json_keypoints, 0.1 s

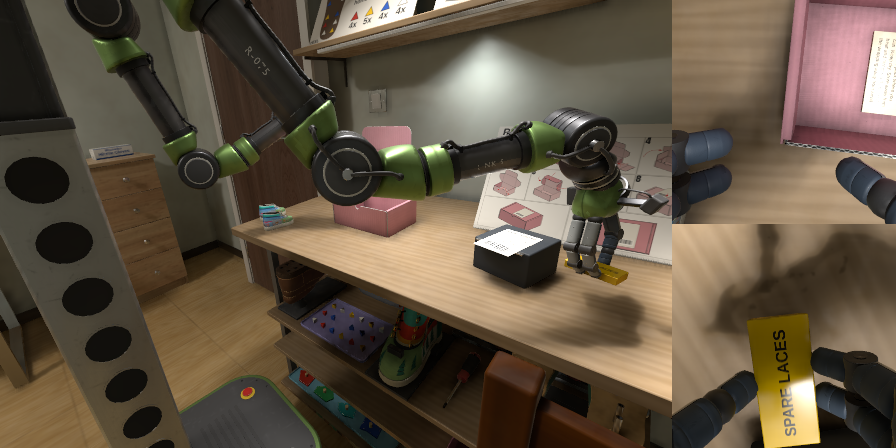R 554 -629 850, -4 -14 -99, -96 28 0, 30, tips 0 -23 145, 12 24 146, -12 24 146. L 533 36 916, 17 11 -98, 6 -99 -11, 57, tips 0 38 136, 12 -36 137, -12 -37 137. Base. Camera -88 -705 1147, 60 72 -36, 74 -66 -9
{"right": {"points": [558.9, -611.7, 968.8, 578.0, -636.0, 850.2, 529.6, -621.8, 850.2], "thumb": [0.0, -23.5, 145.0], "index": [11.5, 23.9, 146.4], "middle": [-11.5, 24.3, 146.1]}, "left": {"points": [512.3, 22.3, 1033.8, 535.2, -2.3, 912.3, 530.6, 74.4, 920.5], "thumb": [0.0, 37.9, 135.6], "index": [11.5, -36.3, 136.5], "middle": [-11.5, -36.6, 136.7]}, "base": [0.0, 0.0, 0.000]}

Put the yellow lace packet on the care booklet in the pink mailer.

{"right": {"points": [558.4, -611.5, 969.4, 570.3, -633.7, 850.7, 536.1, -623.6, 850.7], "thumb": [0.0, -16.6, 143.3], "index": [11.5, 17.3, 144.6], "middle": [-11.5, 17.8, 144.4]}, "left": {"points": [512.1, 22.5, 1034.0, 535.0, -1.9, 912.5, 530.4, 74.4, 920.6], "thumb": [0.0, 37.8, 135.6], "index": [11.5, -36.2, 136.6], "middle": [-11.5, -36.2, 136.5]}}
